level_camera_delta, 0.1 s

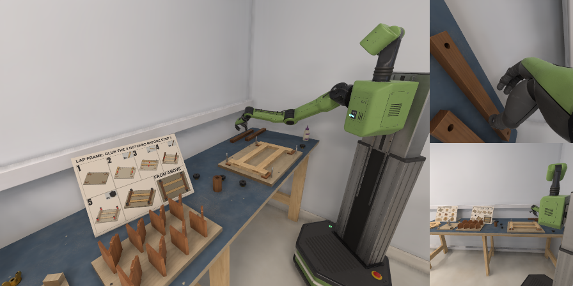R 211 490 1502, 35 83 44, -81 2 59, 49, tips 15 15 124, 24 79 125, 6 79 125, -10 40 67. Base. Camera 567, -1 37 93, 100 3 0

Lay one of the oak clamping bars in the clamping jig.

R504513523499505503501t500500500i500500500m500500500r500500500 B500500500
